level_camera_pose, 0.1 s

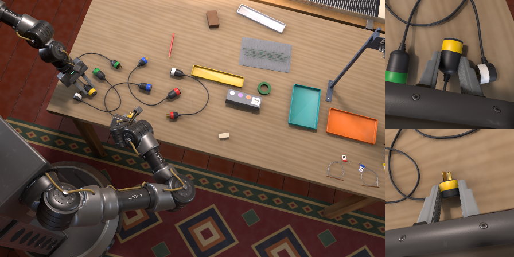R -172 1542 591, 1 80 60, 93 21 -30, 27. L -346 1547 723, 49 81 -31, -69 15 -71, 29. Base. Camera 1571, 5 94 34, 100 -5 0
R457885398501580560593521470027 L414887431549581469431515429029 B500500500

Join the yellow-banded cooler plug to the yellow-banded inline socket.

R456878399500578562588529463000 L414884431550581469431515429000
